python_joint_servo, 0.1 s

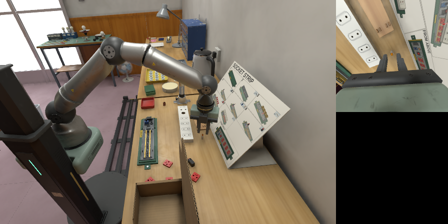R joints 76 45 -19 73 15 65 -86, 77 -628 52, 0 0 -100, -17 -99 0, 26. Torso joints 367. Base. Camera -508 -584 575, 80 15 -58, 14 -99 -6
arm.servo_j([1.318, 0.794, -0.338, 1.266, 0.267, 1.129, -1.508])
arm.gripper.move(0.026)
torso.move(0.367)
base.move(0.000, 0.000, 0.000)

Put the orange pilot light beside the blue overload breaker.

arm.servo_j([1.307, 0.809, -0.346, 1.291, 0.278, 1.086, -1.461])
